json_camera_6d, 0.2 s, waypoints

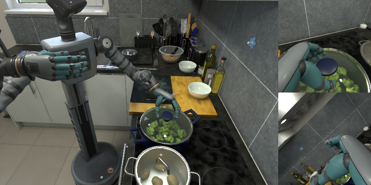R -212 -116 550, 69 -32 65, 73 31 -61, 96, tips 15 -12 123, 21 106 124, 4 106 125, -13 107 122, -28 104 102. L 132 110 804, 0 100 -5, -98 1 21, 69, tips 15 -6 125, 21 -93 126, 4 -87 126, -12 -89 122, -27 -93 108. Camera 722, 0 -81 -59
{"right": {"position": [-0.212, -0.116, 0.550], "rotation": [0.006, -0.892, -0.451, 0.725, 0.314, -0.613], "gripper": 0.096, "thumb": [0.015, -0.012, 0.123], "index": [0.021, 0.106, 0.124], "middle": [0.004, 0.106, 0.125], "ring": [-0.013, 0.107, 0.122], "little": [-0.028, 0.104, 0.102]}, "left": {"position": [0.132, 0.110, 0.804], "rotation": [-0.212, -0.049, -0.976, -0.977, 0.013, 0.212], "gripper": 0.069, "thumb": [0.015, -0.006, 0.125], "index": [0.021, -0.093, 0.126], "middle": [0.004, -0.087, 0.126], "ring": [-0.012, -0.089, 0.122], "little": [-0.027, -0.093, 0.108]}}

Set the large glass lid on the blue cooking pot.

{"right": {"position": [-0.212, -0.116, 0.549], "rotation": [0.005, -0.893, -0.450, 0.725, 0.313, -0.613], "gripper": 0.096, "thumb": [0.015, -0.012, 0.123], "index": [0.021, 0.106, 0.124], "middle": [0.004, 0.106, 0.125], "ring": [-0.013, 0.107, 0.122], "little": [-0.028, 0.104, 0.102]}, "left": {"position": [0.131, 0.110, 0.804], "rotation": [-0.212, -0.048, -0.976, -0.977, 0.013, 0.212], "gripper": 0.075, "thumb": [0.015, -0.003, 0.125], "index": [0.022, -0.092, 0.126], "middle": [0.004, -0.091, 0.125], "ring": [-0.012, -0.092, 0.122], "little": [-0.027, -0.094, 0.107]}}
